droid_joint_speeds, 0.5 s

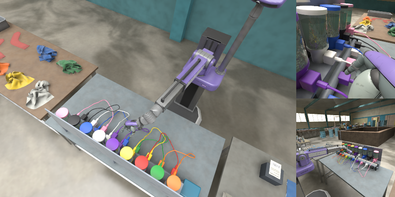R joints 7 86 216 -40 -54 105, 866 -194 192, 54 2 -84, 5 -100 1, 32, tips 15 12 122, 15 83 123, 6 36 86, -9 31 77, -18 32 68. Torso joints 704. Base. Camera 1198 124 1309, -50 -26 -83, -54 84 6

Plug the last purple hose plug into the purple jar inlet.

[0.05, 0.18, -0.180, 0.10, -0.11, -0.18, 0.66, 0.000, 0.000, 0.000, 0.000, 0.000, 0.000, 0.000, 0.000, 0.000, 0.000, 0.000, 0.000, 0.000, 0.000, 0.000, 0.000, 0.000, 0.000, 0.000]
